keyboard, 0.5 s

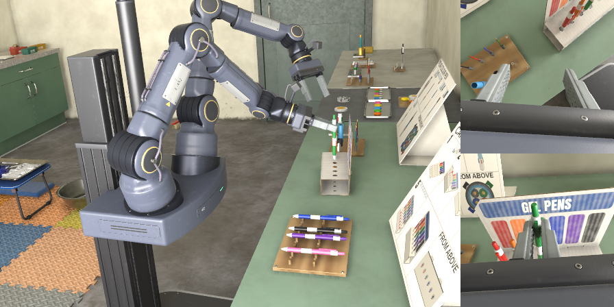R 272 471 1450, 92 35 -17, -18 0 -98, 10. L 262 425 1664, 30 85 -44, -82 0 -58, 70. Base. Camera 640, -3 34 94, 100 8 0

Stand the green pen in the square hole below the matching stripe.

R> f28 w1 x3 L> x1
